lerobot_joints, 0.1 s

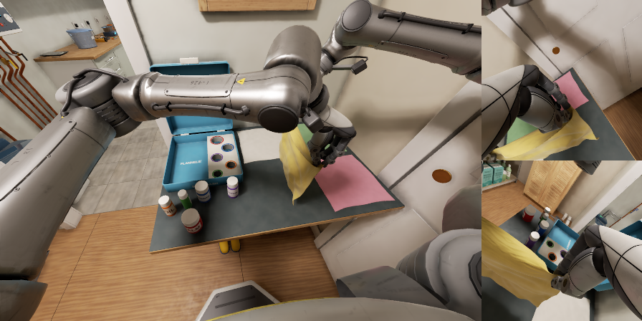R joints 86 84 -67 111 133 -68 -44, 553 -263 267, 0 2 -100, 3 100 2, 0, tips 16 33 134, 19 49 134, 7 49 135, -12 52 131. L joints 96 16 -60 118 80 -65 33, 358 -257 266, 0 -2 -100, 4 100 -2, 0, tips 18 -45 132, 25 -60 135, 6 -49 133, -12 -52 132. Torso joints 692. Base. Head -12 46. Camera 134 -19 542, 68 -14 -72, -20 -98 0
{"right_j1.pos": 86.3, "right_j2.pos": 83.6, "right_j3.pos": -66.5, "right_j4.pos": 110.7, "right_j5.pos": 133.1, "right_j6.pos": -68.0, "right_j7.pos": -43.9, "right_grip.pos": 0, "right_thumb_x.pos": 15.7, "right_thumb_y.pos": 33.3, "right_thumb_z.pos": 134.3, "right_index_x.pos": 19.1, "right_index_y.pos": 48.8, "right_index_z.pos": 133.5, "right_middle_x.pos": 6.9, "right_middle_y.pos": 49.2, "right_middle_z.pos": 134.7, "right_ring_x.pos": -11.6, "right_ring_y.pos": 51.8, "right_ring_z.pos": 130.9, "left_j1.pos": 96.0, "left_j2.pos": 15.5, "left_j3.pos": -60.4, "left_j4.pos": 117.9, "left_j5.pos": 80.2, "left_j6.pos": -65.5, "left_j7.pos": 33.5, "left_grip.pos": 0, "left_thumb_x.pos": 17.9, "left_thumb_y.pos": -45.3, "left_thumb_z.pos": 132.0, "left_index_x.pos": 24.7, "left_index_y.pos": -60.1, "left_index_z.pos": 135.3, "left_middle_x.pos": 6.1, "left_middle_y.pos": -49.5, "left_middle_z.pos": 133.5, "left_ring_x.pos": -11.6, "left_ring_y.pos": -51.8, "left_ring_z.pos": 131.6, "t1.pos": 691.9, "forward.pos": 0.0, "left.pos": 0.0, "turn_left.pos": 0.0, "pan.pos": -11.6, "tilt.pos": 45.8}

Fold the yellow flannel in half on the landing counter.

{"right_j1.pos": 86.7, "right_j2.pos": 81.8, "right_j3.pos": -66.4, "right_j4.pos": 112.2, "right_j5.pos": 131.7, "right_j6.pos": -66.2, "right_j7.pos": -40.8, "right_grip.pos": 0, "right_thumb_x.pos": 17.7, "right_thumb_y.pos": 56.1, "right_thumb_z.pos": 126.3, "right_index_x.pos": 21.5, "right_index_y.pos": 39.3, "right_index_z.pos": 129.3, "right_middle_x.pos": 5.8, "right_middle_y.pos": 45.3, "right_middle_z.pos": 132.1, "right_ring_x.pos": -11.6, "right_ring_y.pos": 51.7, "right_ring_z.pos": 130.9, "left_j1.pos": 94.8, "left_j2.pos": 18.2, "left_j3.pos": -60.0, "left_j4.pos": 121.3, "left_j5.pos": 80.8, "left_j6.pos": -66.0, "left_j7.pos": 33.8, "left_grip.pos": 0, "left_thumb_x.pos": 18.8, "left_thumb_y.pos": -59.9, "left_thumb_z.pos": 126.1, "left_index_x.pos": 22.9, "left_index_y.pos": -48.4, "left_index_z.pos": 131.0, "left_middle_x.pos": 5.8, "left_middle_y.pos": -47.0, "left_middle_z.pos": 131.8, "left_ring_x.pos": -11.6, "left_ring_y.pos": -52.5, "left_ring_z.pos": 131.5, "t1.pos": 691.9, "forward.pos": 0.0, "left.pos": -0.1, "turn_left.pos": 0.0, "pan.pos": -11.6, "tilt.pos": 45.8}
